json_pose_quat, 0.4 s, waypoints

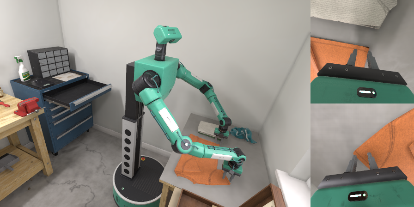R 691 -150 840, -1 0 -100, -100 0 1, 34. L 602 212 838, -1 0 -100, 100 0 -1, 33. Base. Camera 461 -1053 1740, -31 83 -47, 91 40 10
{"right": {"position": [0.691, -0.150, 0.840], "rotation": [0.003, 0.708, -0.706, -0.001], "gripper": 0.034}, "left": {"position": [0.602, 0.212, 0.838], "rotation": [0.003, -0.708, -0.706, 0.003], "gripper": 0.033}, "base": [0.000, 0.000, 0.000]}

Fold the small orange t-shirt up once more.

{"right": {"position": [0.690, -0.152, 0.815], "rotation": [0.002, 0.708, -0.706, 0.000]}, "left": {"position": [0.600, 0.211, 0.816], "rotation": [0.005, -0.706, -0.708, 0.002]}}
